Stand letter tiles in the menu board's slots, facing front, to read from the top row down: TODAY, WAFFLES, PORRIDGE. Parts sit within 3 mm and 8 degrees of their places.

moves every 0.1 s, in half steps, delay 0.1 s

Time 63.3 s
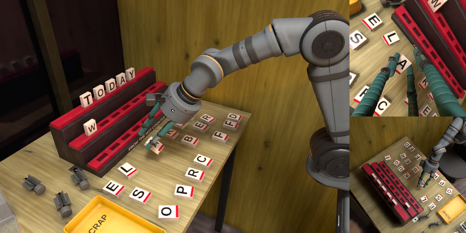C533 R481621409446583514426445538043e573537382

R444460528513498535500
R442462527515500533500
R441464526516500534500
R441468526517502532500
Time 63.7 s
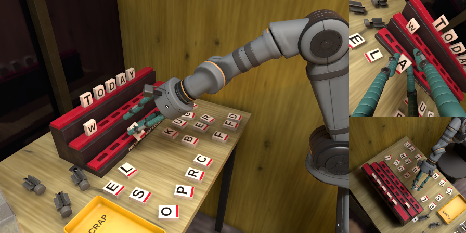C533 R467611416424561522445422529043e573537384

R440472528518504531500
R438476527520506532500
R439480525520508532500
R443486525521510530500
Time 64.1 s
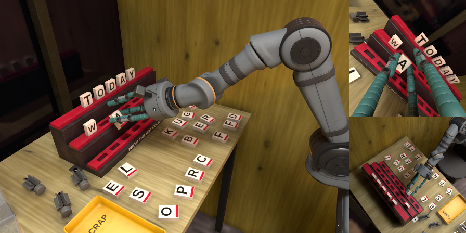C533 R454605423413538532467408519043e565541385

R448494522521512530500
R461506516519512529500
R472514511518514528500
R485514505515512524500
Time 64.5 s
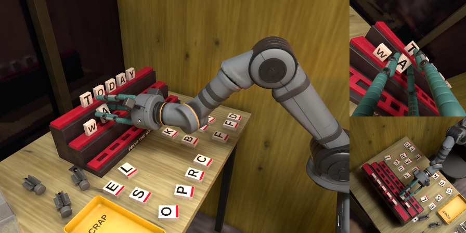C533 R444604428411513544489401506043e551550384

R494512498511508519500
R498506499505504510500
R498502499502502504500
hold
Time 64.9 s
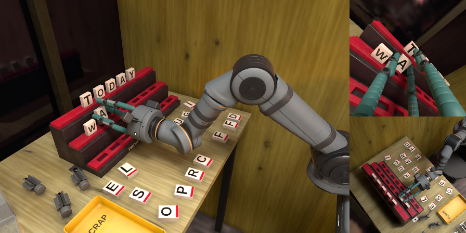C533 R443606428413500549500400500043e542559383

R500500500
hold
R500506500498500499500
R503510499497500501500
R503514499
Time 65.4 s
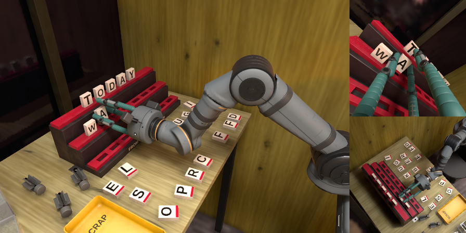C533 R443607428413500549500400500043e542560382

R503516499
R504516498
R508514495
hold
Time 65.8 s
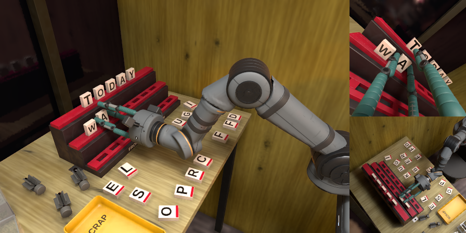C533 R444610427413499549501400500043e541561383

R504504498
hold
hold
R500504500498500499506
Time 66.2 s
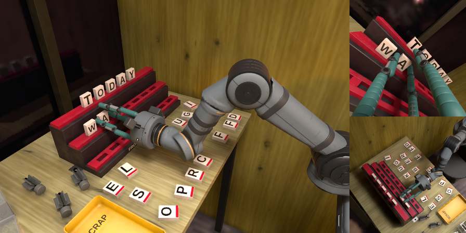C533 R445610427413499549501400500043e540562382

hold
hold
R500498500
R503496499499500497500
